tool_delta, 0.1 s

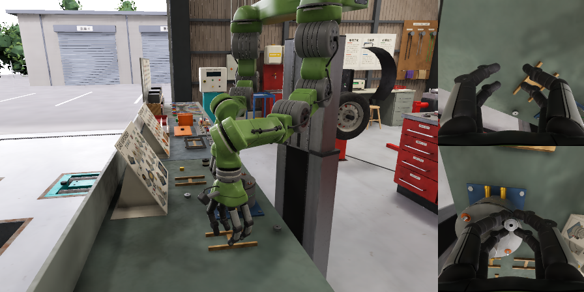R 17 397 951, 0 100 0, -96 0 -27, 7, tips 19 -11 147, 18 12 147, -18 12 146, -18 -12 147. L 21 420 661, 0 100 1, -65 0 76, 37, tips 19 27 146, 18 -26 147, -18 -26 147, -18 27 146. Base. Camera 519, 0 28 96, 100 1 0

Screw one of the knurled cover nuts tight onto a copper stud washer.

R498500501500500500501t500500500i500500500m500500500r500501500 L500500500500500500501t500500500i500499500m500500500r500500500 B500500500
